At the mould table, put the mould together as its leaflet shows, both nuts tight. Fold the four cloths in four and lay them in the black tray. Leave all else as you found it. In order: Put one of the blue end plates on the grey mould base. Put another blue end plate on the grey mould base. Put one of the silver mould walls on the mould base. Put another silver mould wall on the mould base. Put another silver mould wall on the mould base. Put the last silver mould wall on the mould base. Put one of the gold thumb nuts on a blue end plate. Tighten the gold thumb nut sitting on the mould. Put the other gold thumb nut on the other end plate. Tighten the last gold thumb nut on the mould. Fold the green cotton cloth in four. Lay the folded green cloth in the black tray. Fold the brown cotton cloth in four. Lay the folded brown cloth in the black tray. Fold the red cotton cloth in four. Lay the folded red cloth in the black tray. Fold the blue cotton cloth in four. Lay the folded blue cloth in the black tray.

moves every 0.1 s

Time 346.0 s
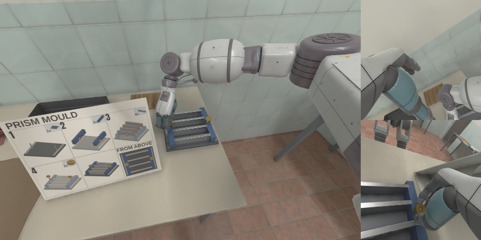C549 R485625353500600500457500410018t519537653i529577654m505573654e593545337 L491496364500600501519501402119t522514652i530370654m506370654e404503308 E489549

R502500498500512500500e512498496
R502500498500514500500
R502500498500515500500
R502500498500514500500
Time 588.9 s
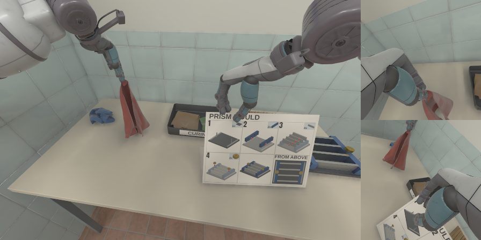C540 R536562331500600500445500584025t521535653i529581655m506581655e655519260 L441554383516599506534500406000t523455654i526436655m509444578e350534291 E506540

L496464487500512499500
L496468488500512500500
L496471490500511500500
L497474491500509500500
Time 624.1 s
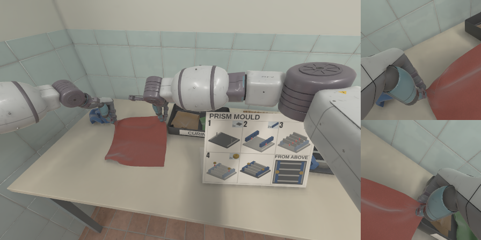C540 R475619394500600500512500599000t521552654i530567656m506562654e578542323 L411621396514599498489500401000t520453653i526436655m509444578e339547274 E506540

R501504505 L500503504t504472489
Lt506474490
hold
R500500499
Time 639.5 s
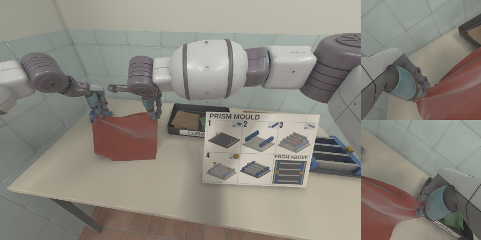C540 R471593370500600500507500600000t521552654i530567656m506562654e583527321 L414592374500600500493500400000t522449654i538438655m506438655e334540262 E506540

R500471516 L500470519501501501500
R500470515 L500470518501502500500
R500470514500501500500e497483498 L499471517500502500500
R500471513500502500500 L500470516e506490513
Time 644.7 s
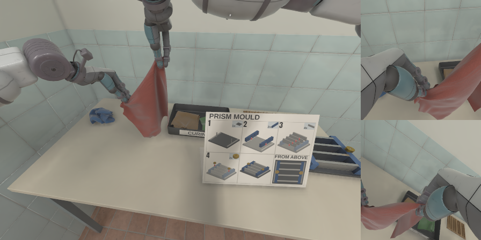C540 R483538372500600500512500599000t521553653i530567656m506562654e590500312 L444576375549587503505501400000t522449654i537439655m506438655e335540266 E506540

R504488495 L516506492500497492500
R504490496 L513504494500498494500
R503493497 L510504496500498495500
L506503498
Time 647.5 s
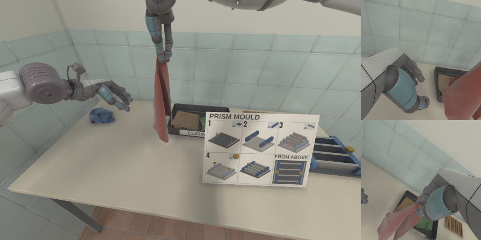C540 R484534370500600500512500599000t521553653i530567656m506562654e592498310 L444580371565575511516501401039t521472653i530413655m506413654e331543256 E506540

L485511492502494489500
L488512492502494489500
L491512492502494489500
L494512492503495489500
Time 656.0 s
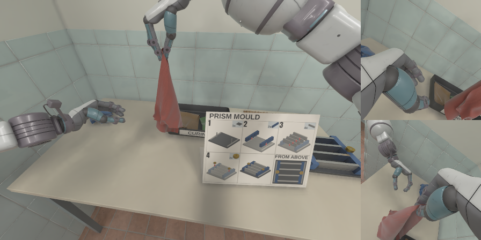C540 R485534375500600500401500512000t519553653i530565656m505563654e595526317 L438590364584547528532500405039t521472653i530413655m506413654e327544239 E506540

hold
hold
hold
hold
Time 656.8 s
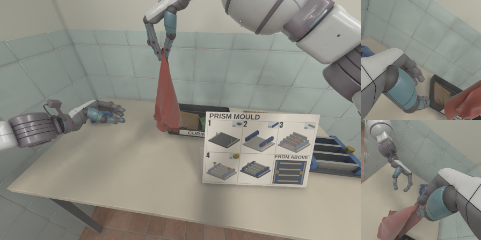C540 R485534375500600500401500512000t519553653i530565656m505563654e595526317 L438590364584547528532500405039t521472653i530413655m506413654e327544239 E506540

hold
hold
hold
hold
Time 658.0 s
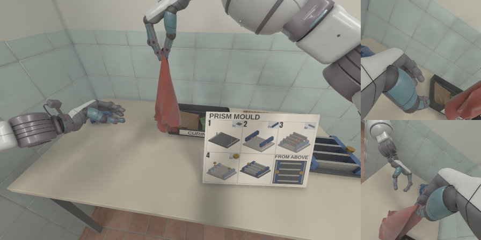C540 R485534375500600500401500512000t519553653i530565656m505563654e595526317 L438590364584547528532500405039t521472653i530413655m506413654e327544239 E506540

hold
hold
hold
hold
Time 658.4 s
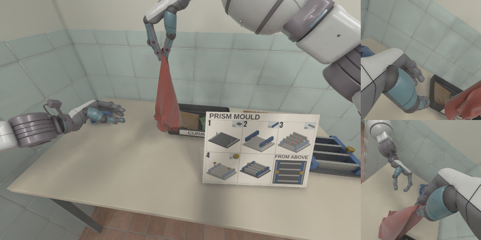C540 R485534375500600500401500512000t519553653i530565656m505563654e595526317 L438590364584547528532500405039t521472653i530413655m506413654e327544239 E506540

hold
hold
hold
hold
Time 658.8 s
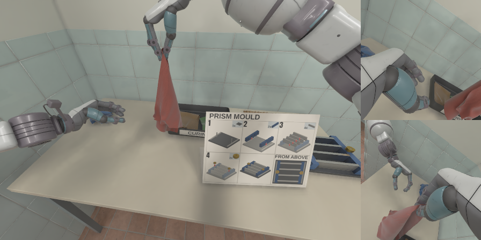C540 R485534375500600500401500512000t519553653i530565656m505563654e595526317 L438590364584547528532500405039t521472653i530413655m506413654e327544239 E506540

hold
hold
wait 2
L505499498500501499500t500496500i500503500m500503500
L511497497i500502500m500501500
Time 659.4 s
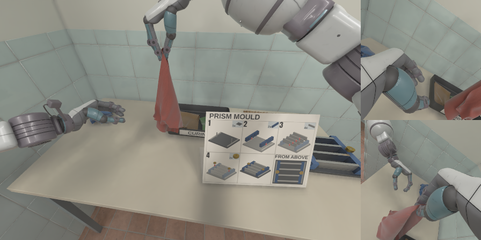C540 R485534375500600500401500512000t519553653i530565656m505563654e595526317 L439589363584547528531500405037t521471653i530413655m506413654e327544239 E506540

L517495495500501499500t501490498i500506499m500502499
L521494495501501499500t500498500i500502500m500502500
L524494494501502498500t500497499i500503499m500501500
L526494494t500494499i500504499m500503500
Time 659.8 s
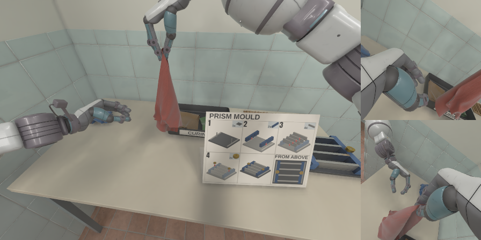C540 R485534375500600500401500512000t519553653i530565656m505563654e595526317 L447587361585545526530500404028t522465653i530417654m506416654e328545243 E506540

L527495495500502498500t500502500i500499500m500501500
L527496496i500498501e505501520
L526498498501501499500e505502520
L523497499501501499500
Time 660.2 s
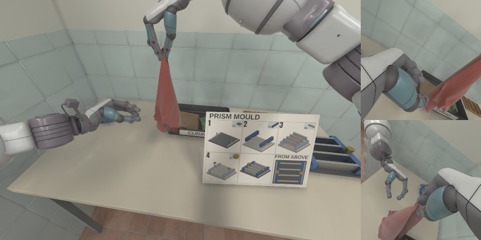C540 R485534375500600500401500512000t519553653i530565656m505563654e595526317 L457585360586543525528500404029t522466653i530417655m506417654e330546250 E506540

L521501499
L517500500500501499500
L514500500
L510500500
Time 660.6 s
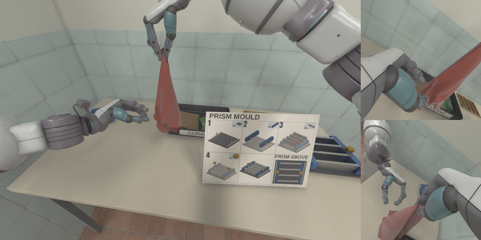C540 R485534375500600500401500512000t519553653i530565656m505563654e595526317 L464586359587543524527500404030t522467653i530417655m506417654e332548256 E506540

L506500500
hold
L500500500
hold
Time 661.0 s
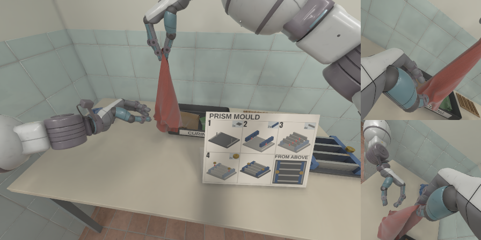C540 R485534375500600500401500512000t519553653i530565656m505563654e595526317 L466585359587542524527500404030t522467653i530417655m506417654e332548257 E506540

hold
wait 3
L502501501
L505503502
L507505503
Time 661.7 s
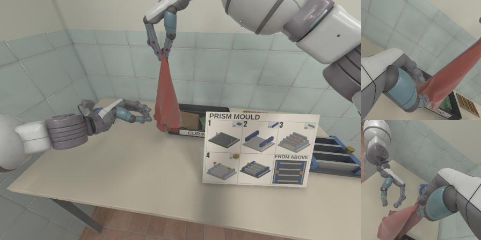C540 R485534375500600500401500512000t519553653i530565656m505563654e595526317 L467586360587542524526500404030t522467653i530417655m506417654e333549259 E506540

L509506503
L510506503
L511506503
L511506502
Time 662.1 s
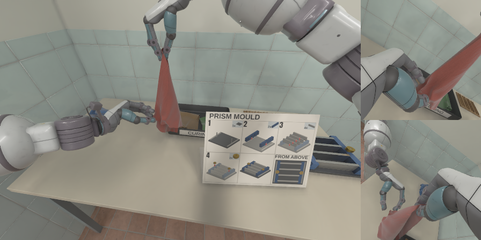C540 R485534375500600500401500512000t519553653i530565656m505563654e595526317 L471588361587542524526500404030t522467653i530417655m506417654e334551263 E506540

L510506501
L509505499
L507503498
L506503498
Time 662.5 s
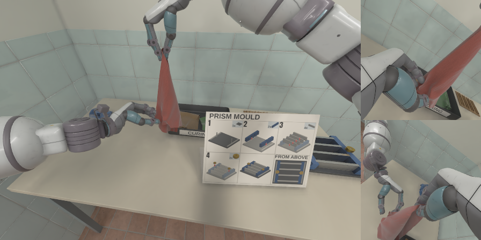C540 R485534375500600500401500512000t519553653i530565656m505563654e595526317 L474590361587542524526500404030t522467653i530417655m506417654e336553266 E506540

L504503498
L503502499
hold
hold
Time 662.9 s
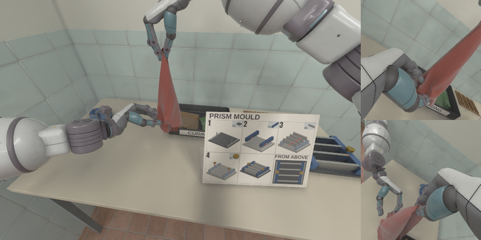C540 R485534375500600500401500512000t519553653i530565656m505563654e595526317 L476591360587542524527500404030t522467653i530417655m506417654e336554267 E506540

hold
hold
hold
hold
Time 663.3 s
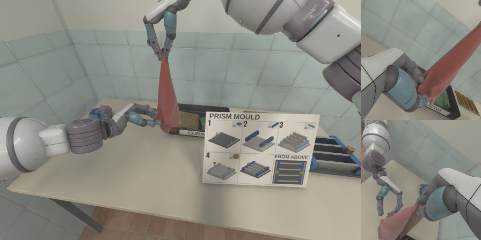C540 R485534375500600500401500512000t519553653i530565656m505563654e595526317 L476591360587542524527500404030t522467653i530417655m506417654e336554267 E506540

hold
hold
hold
L501500499i500502500
L503500498t500496501i500505500m500504501
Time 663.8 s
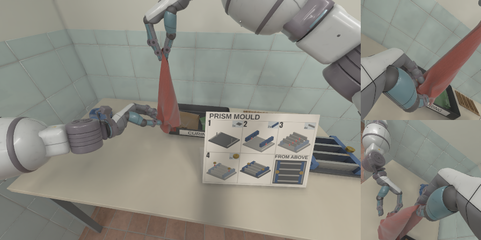C540 R485534375500600500401500512000t519553653i530565656m505563654e595526317 L476591360587542524527500404029t522467653i530418655m506417654e336554267 E506540

L504501497i500505500
L504501497t500496500i500504500m500505500
L504500497i500503499m500502499
L504500498t500493498i500505499m500503499
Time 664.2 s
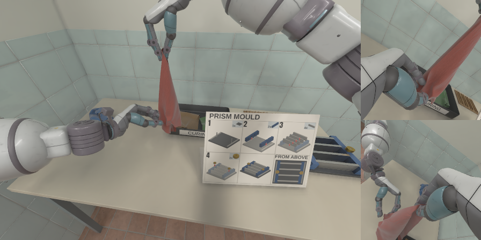C540 R485534375500600500401500512000t519553653i530565656m505563654e595526317 L477591359587542524527500404020t522462653i530423654m506422654e337554268 E506540

Lt499500500i500501500m500501500
L501500499t500497500i500501500m500501500
Lt500495499i500503499m500502499
Li500504499
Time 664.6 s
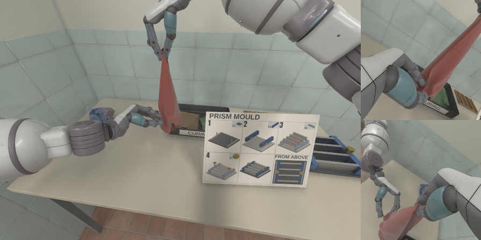C540 R485534375500600500401500512000t519553653i530565656m505563654e595526317 L478591359587542524527500404012t522457652i530426654m506424654e337555268 E506540

Lt500497499m500502500
Lt500501500i500500501
Lt500503501
hold
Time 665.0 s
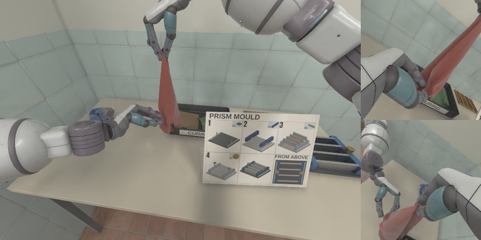C540 R485534375500600500401500512000t519553653i530565656m505563654e595526317 L478591359587542524527500404011t522457652i530427654m506425654e337555268 E506540

hold
hold
hold
Li500499500
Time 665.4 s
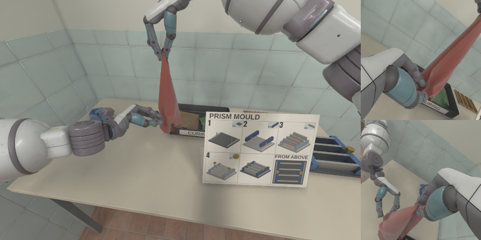C540 R485534375500600500401500512000t519553653i530565656m505563654e595526317 L478591359587542524527500404012t522458653i530427654m506425654e337555268 E506540

Lt500501500
hold
hold
L499500502
L497500503t500502500i500499500m500499500
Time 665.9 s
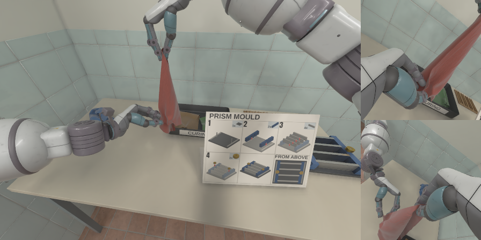C540 R485534375500600500401500512000t519553653i530565656m505563654e595526317 L478591359587542524527500404013t521459653i530426654m506425654e337555268 E506540

L496500504t500504500i500495500m500496500
L496500504t500506500i500493500m500493500
L496499505t500506500i500493500
L496499504t500504501
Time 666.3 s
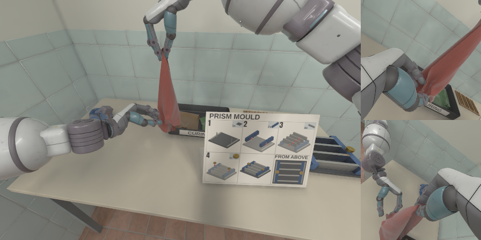C540 R485534375500600500401500512000t519553653i530565656m505563654e595526317 L476591361587542524527500404026t521465653i530419654m506419654e337554268 E506540

hold
hold
L500500500
hold
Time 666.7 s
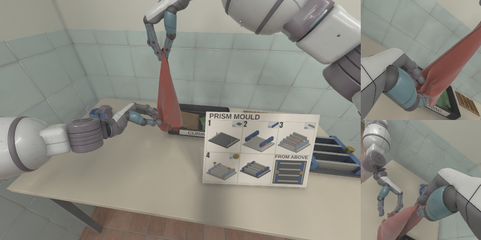C540 R485534375500600500401500512000t519553653i530565656m505563654e595526317 L476591361587542524527500404028t521467654i530418654m506418654e337554267 E506540

hold
hold
hold
hold
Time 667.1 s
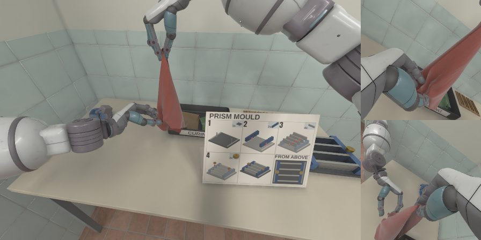C540 R485534375500600500401500512000t519553653i530565656m505563654e595526317 L476591361587542524527500404028t521467654i530418654m506418654e337554267 E506540

hold
hold
hold
hold
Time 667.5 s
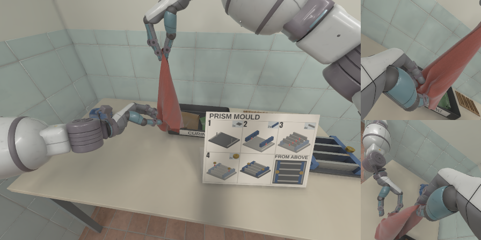C540 R485534375500600500401500512000t519553653i530565656m505563654e595526317 L476591361587542524527500404028t521467654i530418654m506418654e337554267 E506540

hold
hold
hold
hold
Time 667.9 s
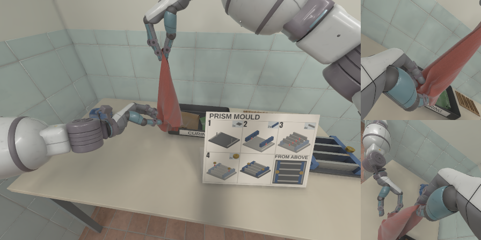C540 R485534375500600500401500512000t519553653i530565656m505563654e595526317 L476591361587542524527500404028t521467654i530418654m506418654e337554267 E506540

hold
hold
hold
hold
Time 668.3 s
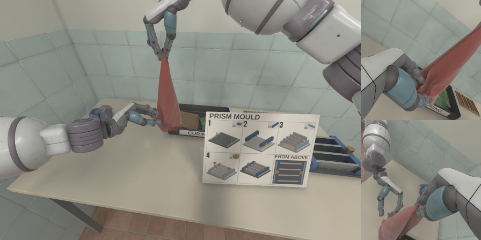C540 R485534375500600500401500512000t519553653i530565656m505563654e595526317 L476591361587542524527500404028t521467654i530418654m506418654e337554267 E506540

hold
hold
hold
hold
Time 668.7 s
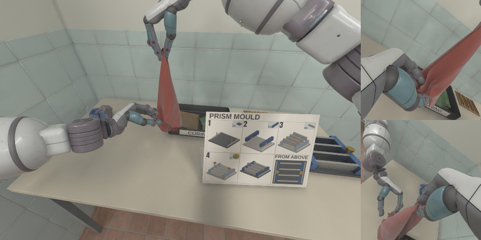C540 R485534375500600500401500512000t519553653i530565656m505563654e595526317 L476591361587542524527500404028t521467654i530418654m506418654e337554267 E506540

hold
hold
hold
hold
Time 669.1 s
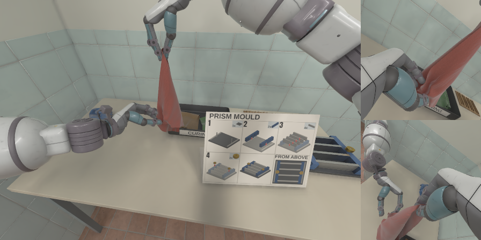C540 R485534375500600500401500512000t519553653i530565656m505563654e595526317 L476591361587542524527500404028t521467654i530418654m506418654e337554267 E506540

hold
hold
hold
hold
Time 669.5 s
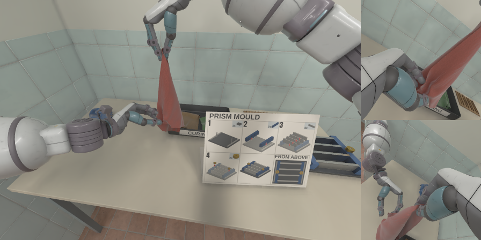C540 R485534375500600500401500512000t519553653i530565656m505563654e595526317 L476591361587542524527500404028t521467654i530418654m506418654e337554267 E506540

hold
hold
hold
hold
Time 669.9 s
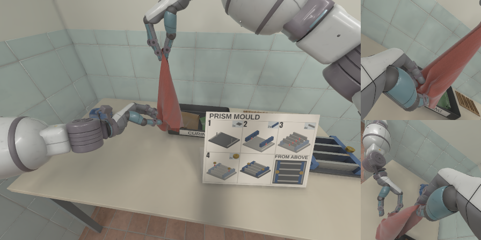C540 R485534375500600500401500512000t519553653i530565656m505563654e595526317 L476591361587542524527500404028t521467654i530418654m506418654e337554267 E506540

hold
L500500501t500497499
L500500503t500493499i500504500m500504500e502498503
L501500504t500494500e500497503
L501500504i500504500m500504500e500496503
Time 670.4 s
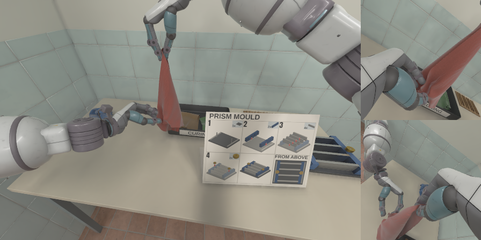C540 R485534375500600500401500512000t519553653i530565656m505563654e595526317 L476591362587542524526500404020t521461653i530421654m506421654e337553268 E506540

L500500503t500497500i500504500m500504500e501499502
L500499504t500496500i500504500m500504500
Lt500496500i500504500m500504500
Lt500496500i500505500m500504500
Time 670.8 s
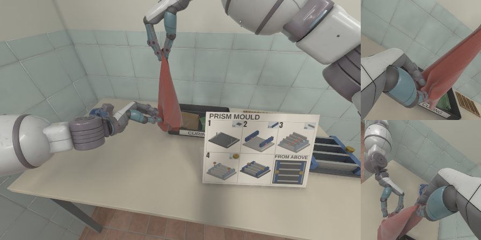C540 R485534375500600500401500512000t519553653i530565656m505563654e595526317 L476591363587542524526500404012t521458653i530425654m506425654e337553269 E506540

Lt500496500m500504500
Lt500496500i500505500m500504500
Lt500496500i500505500m500504500
Lt500496500i500505500m500504500
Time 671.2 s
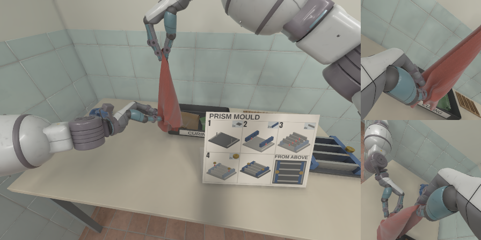C540 R485534375500600500401500512000t519553653i530565656m505563654e595526317 L476591363587542524527500404002t522453653i530431655m506430654e337553269 E506540

Lt500496500i500505500m500504500
Lt500496500i500505500m500504500
Lt500494499i500507499m500505500
Lt500493499m500505500
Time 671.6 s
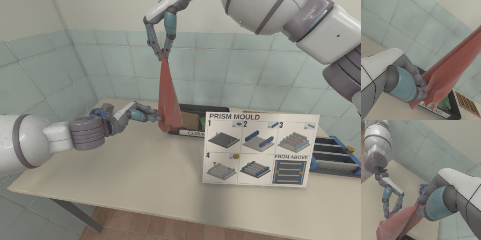C540 R485534375500600500401500512000t519553653i530565656m505563654e595526317 L476591363587542524527500404000t521452654i530434656m506435654e337553269 E506540

Lt500496499i500504499m500502500
Lt501485495i499511496m500502498
Lt503475491i499518493m501506496
Lt504469487i499522490m501508495
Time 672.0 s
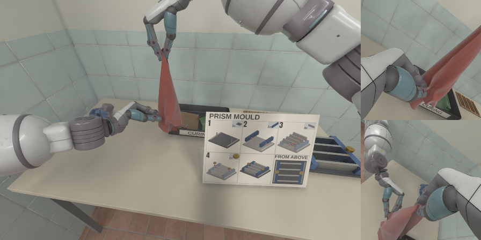C540 R485534375500600500401500512000t519553653i530565656m505563654e595526317 L476591363587542524527500404000t521450654i530435656m506437654e337553269 E506540

hold
Li499521491
hold
hold
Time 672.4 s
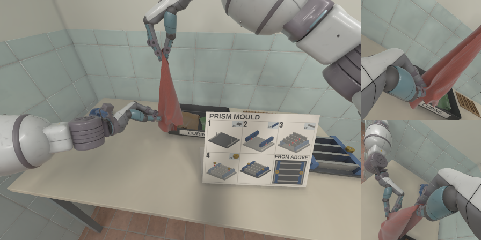C540 R485534375500600500401500512000t519553653i530565656m505563654e595526317 L476591363587542524527500404000t520449654i529435655m506438653e337553269 E506540

Lm500507497
hold
hold
hold
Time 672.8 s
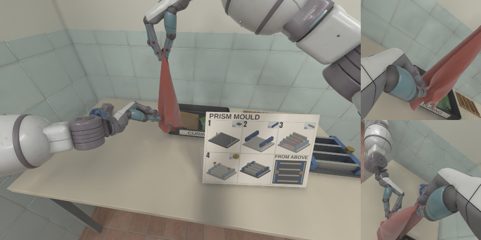C540 R485534375500600500401500512000t519553653i530565656m505563654e595526317 L476591363587542524526500404000t521449654i529435655m506439653e337553269 E506540

hold
hold
hold
hold
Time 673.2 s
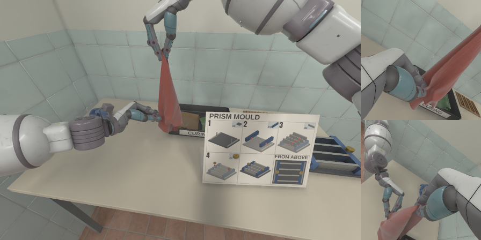C540 R485534375500600500401500512000t519553653i530565656m505563654e595526317 L476591363587542524526500404000t521449654i529435655m506439653e337553269 E506540

hold
hold
hold
R501500501500502500500 L496498502500501502500
